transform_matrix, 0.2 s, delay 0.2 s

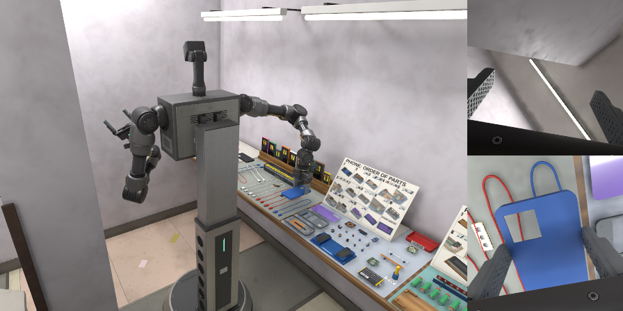R -187 -522 940, 0 0 -100, -100 2 0, 80. L 318 329 1371, 6 55 83, -52 -69 50, 110. Base. Camera -1182 662 1790, 75 -53 -40, -57 -82 2
right matrix: -0.019 -1.000 0.001 -0.187 -1.000 0.019 0.002 -0.522 -0.002 -0.001 -1.000 0.940; gripper: 0.080
left matrix: -0.852 -0.520 0.062 0.318 0.465 -0.695 0.549 0.329 -0.243 0.497 0.833 1.371; gripper: 0.110
base: 0.000 0.000 0.000

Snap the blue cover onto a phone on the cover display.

right matrix: -0.019 -1.000 0.000 -0.187 -1.000 0.019 0.009 -0.528 -0.009 0.001 -1.000 0.938; gripper: 0.070
left matrix: -0.852 -0.520 0.063 0.319 0.466 -0.698 0.543 0.319 -0.239 0.492 0.837 1.374
base: 0.036 0.000 0.012
